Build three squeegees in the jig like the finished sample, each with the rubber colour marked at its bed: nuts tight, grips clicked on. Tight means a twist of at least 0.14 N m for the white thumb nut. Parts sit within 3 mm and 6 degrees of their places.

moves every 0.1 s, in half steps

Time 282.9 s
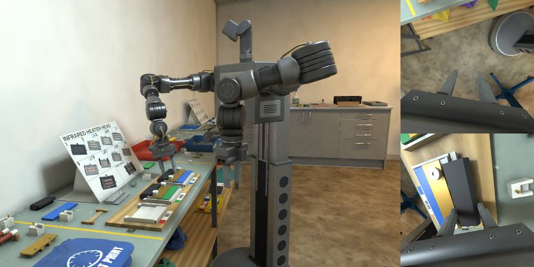C511 R462609563520598493405521521048e433507617 L526585457500600500566500576044e580493442

R499500502498500499509 L468504503500466500500
L449506505500448500500
L438508506500436500500
L432510508500430500500
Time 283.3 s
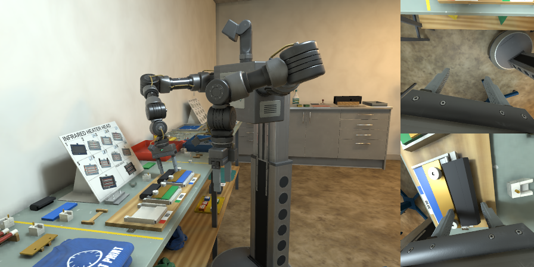C511 R462610563521598493405522521062e433507618 L517586458500600500536499593080e570493442

R502494501 L432508508500430500500
R502464501500500500505 L433508506500428500500e434500513
R497430505501500503500 L434508504497428501500
R484410534503498508500 L433508506497428501500
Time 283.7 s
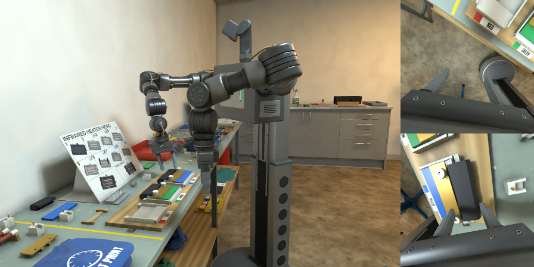C511 R461602563520598493405521521057e433502619 L503588459501600500486500599080e556494445

R471410566506500516500 L432508508499430502500
R462426586508500521500 L432508508500430500500
R458446593509500524500 L433508506500428500500
R466468577507500519500e500452542 L433510506500428500500
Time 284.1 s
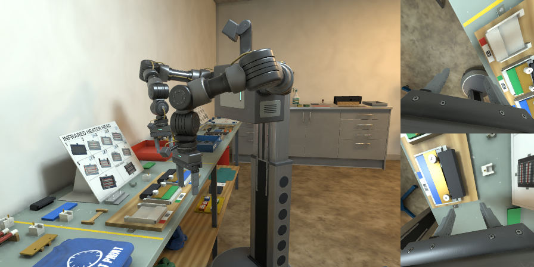C511 R454587579506600497403507521057e431487631 L489590460500600501439500579080e543497449

R477480549506500512500e501470525 L434510504497430501500
R489490524504500506500e502484510 L432510503497430501500
L431510505500428500500e436508538
L431510505500428500500e437500539
